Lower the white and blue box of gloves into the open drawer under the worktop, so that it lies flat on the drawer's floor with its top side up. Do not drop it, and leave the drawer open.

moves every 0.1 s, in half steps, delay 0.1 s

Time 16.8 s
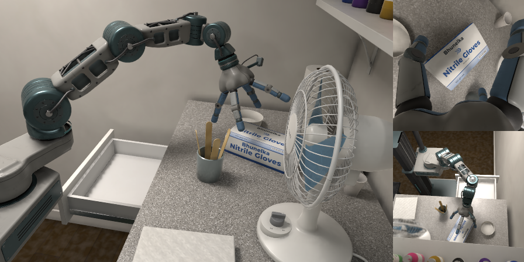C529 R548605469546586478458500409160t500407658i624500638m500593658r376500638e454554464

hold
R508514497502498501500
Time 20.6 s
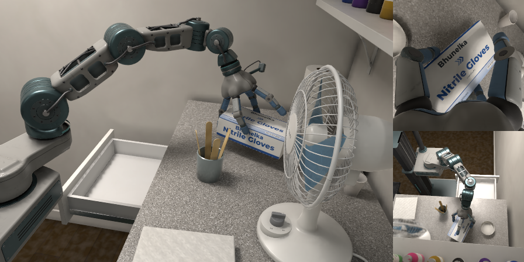C529 R550609468546587480459501409114t500435657i600500654m500568658r388500647e454555463

hold
R488496503498496499500e486502507
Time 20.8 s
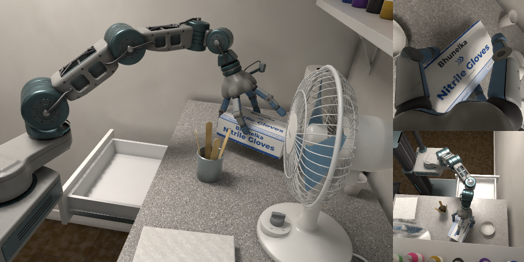C529 R550609468546587480459500409114t500435657i598500656m500568658r388500647e454555463

R466492511498488499500e454492505
R439488522498476499500e419472497
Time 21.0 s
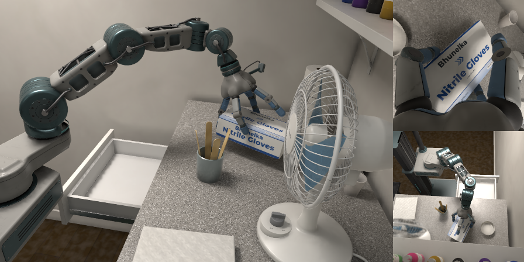C529 R549609468546587480461500408114t500435657i598500656m500568658r388500647e453555463

R417484527499468497500
R402482529501464498500
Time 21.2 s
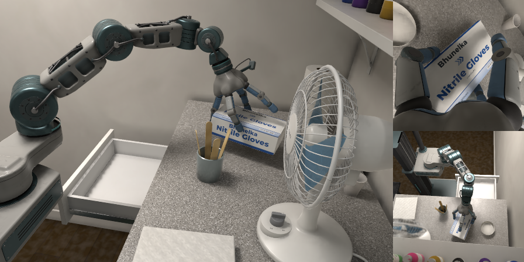C529 R542608471548586485470500405114t500435657i598500656m500568658r388500647e446553464

R397482531501462498500
R397484531500462500500
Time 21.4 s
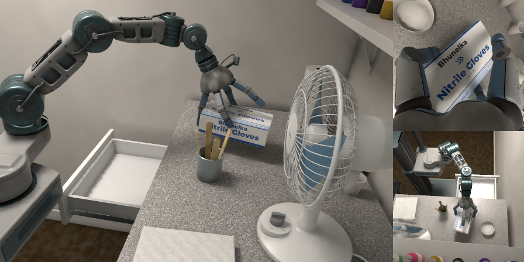C529 R532606475550586492483500401114t500435657i598500656m500568658r388500647e434548462

R394486532498462499500
R392486531500462500500
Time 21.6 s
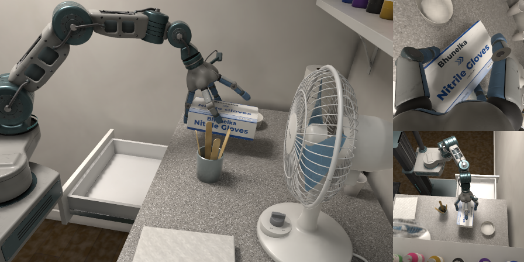C529 R521605478552586498497500400114t500435657i598500656m500568658r388500647e422543459

R392488533500462500500
R392492531500462500500
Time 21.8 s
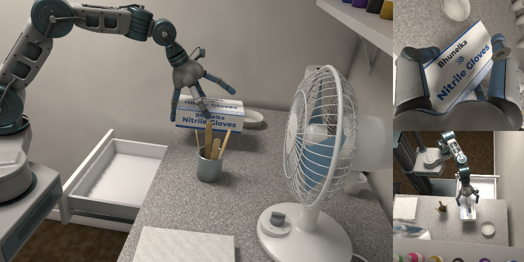C529 R510604482552585506511500401114t500435657i598500656m500568658r388500647e412538456

R392496531500462500500
R391498530501462498500
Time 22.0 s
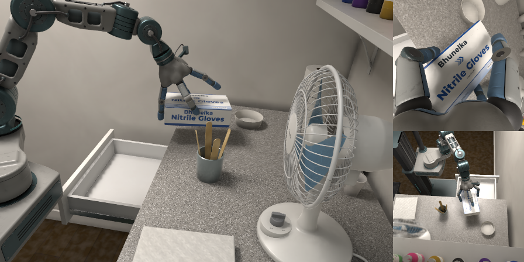C529 R499604486551585513525500403114t500435657i598500656m500568658r388500647e402535452

R391500530501464498500
R391506530500464500500
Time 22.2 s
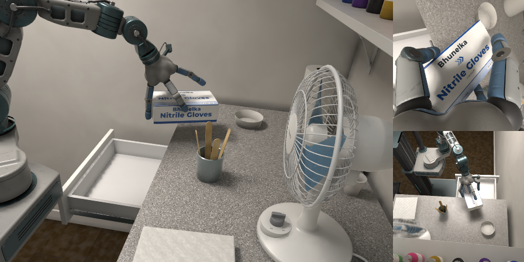C529 R487604489550585520538500407114t500435657i598500656m500568658r388500647e393532449

R392512531500462500500
R396520528500462500500
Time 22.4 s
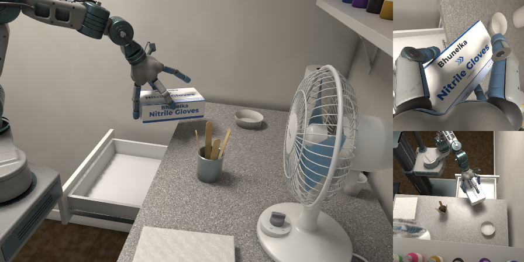C529 R476605493547584526550500413114t500435657i598500656m500568658r388500647e385530446

R400530528500462500500
R408544527500462500500
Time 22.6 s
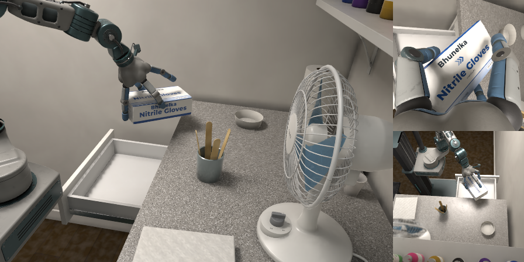C529 R465607496543584533561499421114t500435657i598500656m500568658r388500647e379528443

R418556523499460502500e488508483
R433570519499460502500e508512493
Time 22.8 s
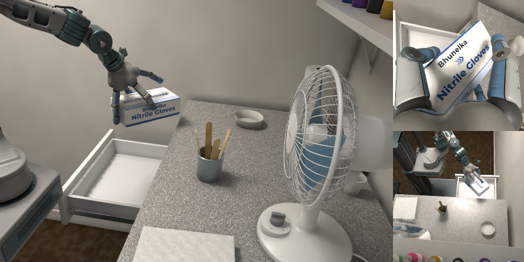C529 R456613499538584538572499430114t500435657i598500656m500568658r388500647e375528441

R451582515499460502500
R470596512499462502500
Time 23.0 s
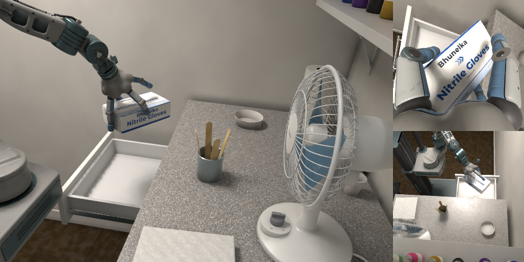C529 R448623502530585544583499444114t500435657i598500656m500568658r388500647e378530440

R486606511499462502500
R497610505499464502500
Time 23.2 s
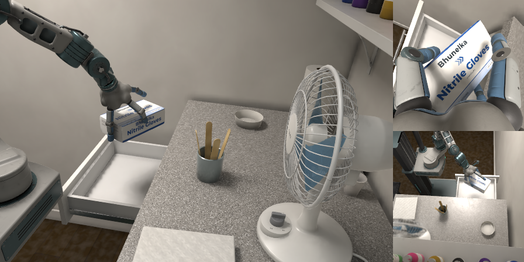C529 R446631503525585546588499453114t500435657i598500656m500568658r388500647e381531441

R505612503496464503500
R510612502496466503500
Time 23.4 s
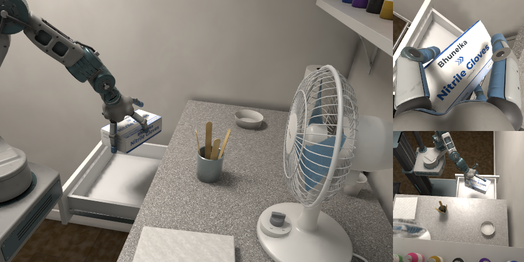C529 R446643504518585549594500465114t500435657i598500656m500568658r388500647e389535445

R513612501497466501500e592574526
R513612500497468501500e586580523
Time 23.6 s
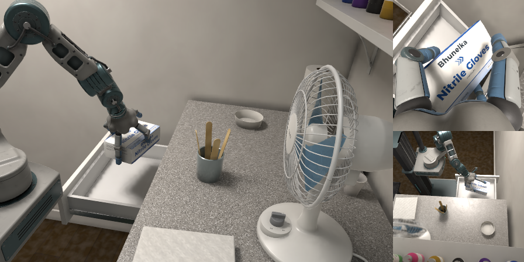C529 R447655504511586549597500477114t500435657i598500656m500568658r388500647e399541448

R510612498496468500500e577588521
R507608499496476500500e567580523
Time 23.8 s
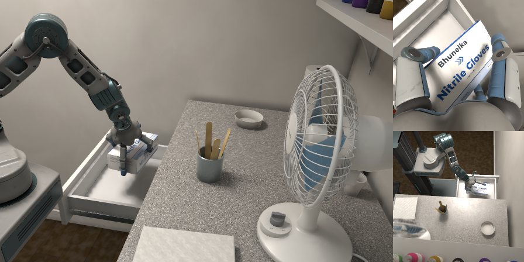C529 R448667504505587549599500489114t500435657i598500656m500568658r388500647e409550450

R503602499496486498500e553576523
R503590499498494499500
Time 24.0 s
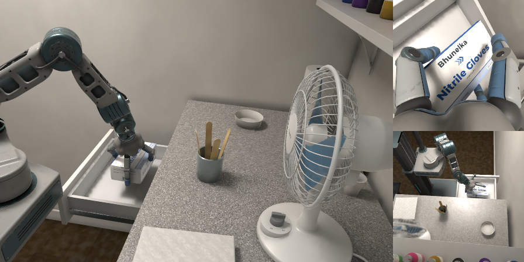C529 R448678504501588548600500498114t500435657i598500656m500568658r388500647e416558453

R501574498498498499500
R502556496
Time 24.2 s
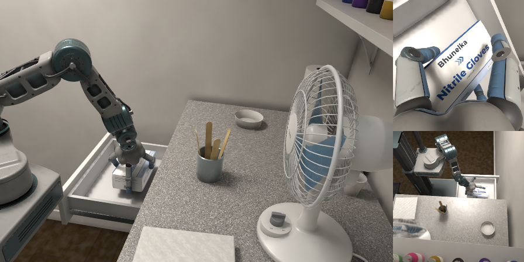C529 R449689504500588547600500500114t500435657i598500656m500568658r388500647e422569456

R500542500
R500524500
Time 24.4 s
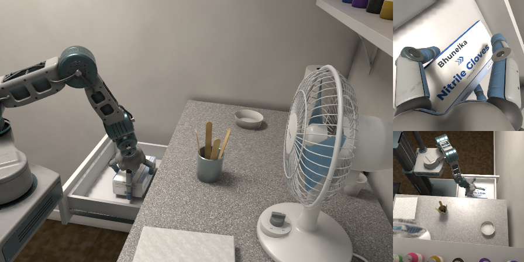C529 R449693504501588547600500500114t500435657i598500656m500568658r388500648e423571456

Rm500467497r507500505
R498502499
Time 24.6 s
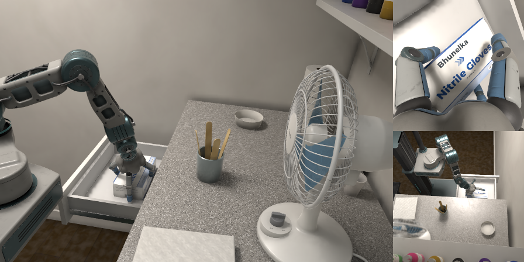C529 R449695504501588547600500499114t500435657i598500656m500569658r389500648e425573456

R498502499
hold
R498504499t500515499m500475498r505500503
R498502499t500505500m500491500r502500501
Rt500499500m500501500r500500501
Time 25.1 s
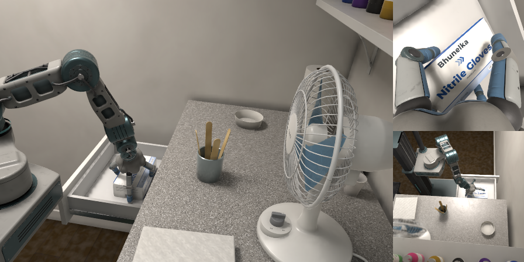C529 R449695504501588547600499499115t500435657i598500656m500569658r388500648e425573456

Rt500497500m500503500
Rt500495500m500504500
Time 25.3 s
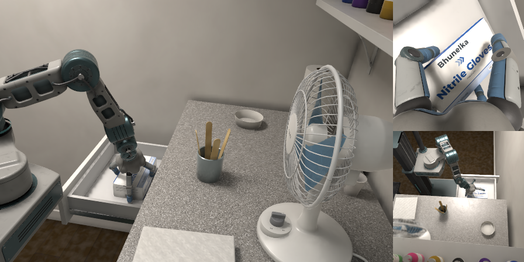C529 R449695504501588547600499499120t500432657i598500656m500572657r386500647e425573456

Rt500481500i513500493m500516500r498500499
Rt500473500i519500488m500522500r496500497
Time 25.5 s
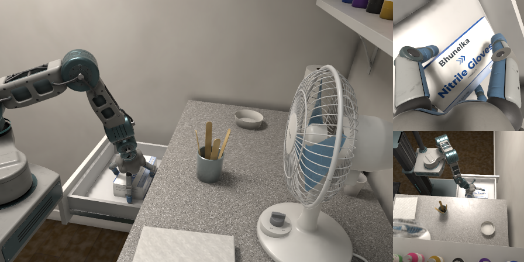C529 R449695504501588547600499499125t500430657i598500656m500574658r386500647e425573456

Rt500481500i519500487m500518500r488500490
Ri513500491m500508499r489500490
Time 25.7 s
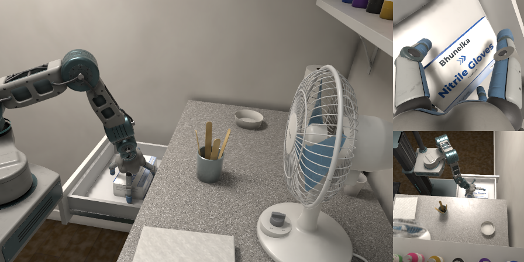C529 R449695504501588547600500499160t500409658i611500648m500589658r384500645e425573457

Ri509500493r494500494
Ri506500495
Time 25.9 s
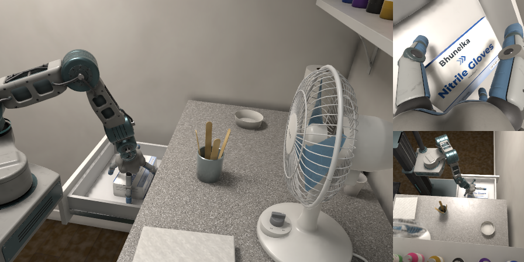C529 R449695504501588547600499499160t500407657i619500643m500593658r376500638e425573457

hold
R501496498i502500498
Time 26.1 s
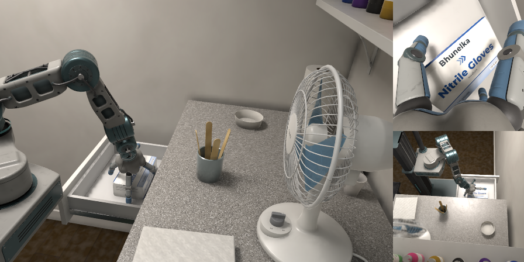C529 R449695504501588547600499499160t500407657i623500639m500593657r376500638e425573457

R500480491
R500460482
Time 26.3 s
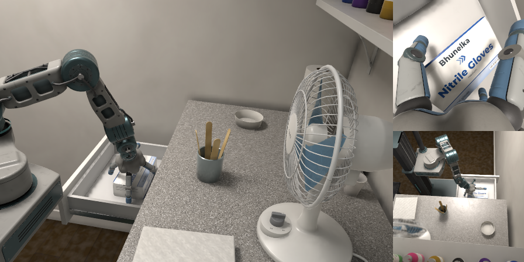C529 R449695504501588547600499499160t500407657i623500639m500593657r376500638e425573456

R499434478502500501500r500500501
R500418476
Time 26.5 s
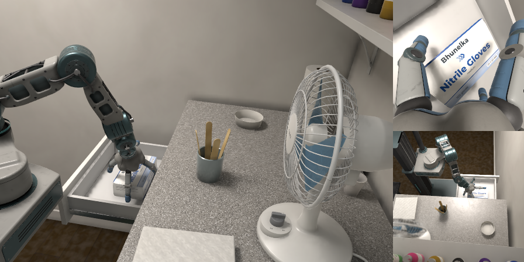C529 R449690502501588547600499499160t500407657i624500638m500593657r376500638e423570455

R500406480504500500500
R499404488508500502500
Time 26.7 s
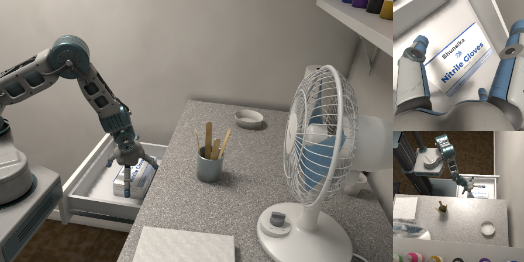C529 R449681499501588548600499499160t500407657i624500638m500593657r376500638e421563452

R501406494510500502500
R502414496508500502500e462454473
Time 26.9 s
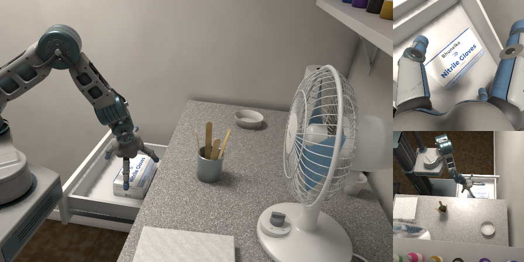C529 R448671498501586551600500499160t500407657i624500638m500593657r376500638e417556449

R501426498507498499500
R498438499506498501500
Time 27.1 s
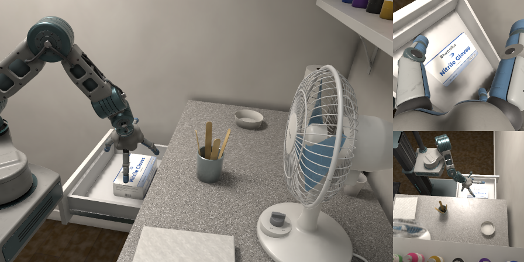C529 R449662498501585553600500499160t500407657i624500638m500593657r376500638e413550446

R501454498506500501500
R503466499
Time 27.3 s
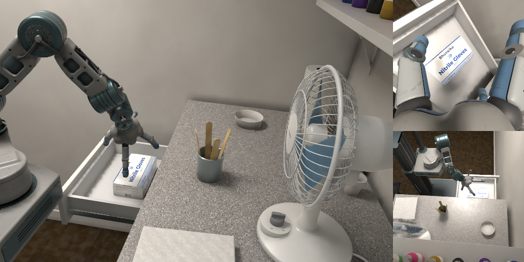C529 R448656498501584555600500499160t500407657i624500638m500593657r376500638e410547444

R500480500
hold
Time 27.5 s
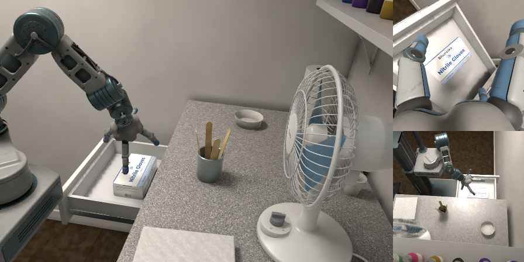C529 R449653498501583556600500499160t500407657i624500638m500593657r376500638e408545443

hold
hold
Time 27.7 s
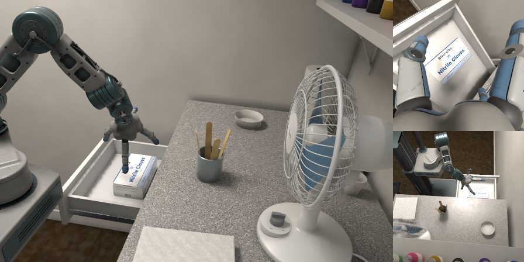C529 R449652498501583556600500499160t500407657i624500638m500593657r376500638e408545443

hold
hold
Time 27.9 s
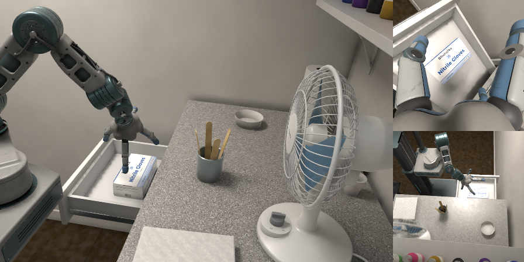C529 R448652498501583556600500499160t500407657i624500638m500593657r376500638e408545443

hold
hold
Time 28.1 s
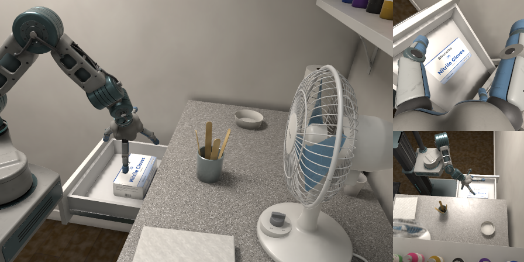C529 R449652498501583556600500499160t500407657i624500638m500593657r376500638e408545443

hold
hold
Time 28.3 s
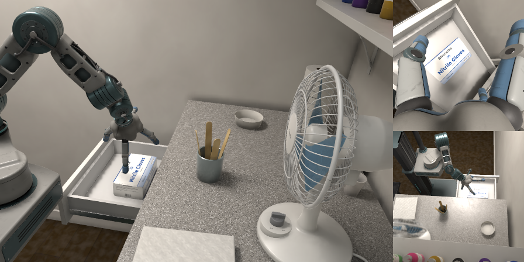C529 R449652498501583556600500499160t500407657i624500638m500593657r376500638e408545443

done
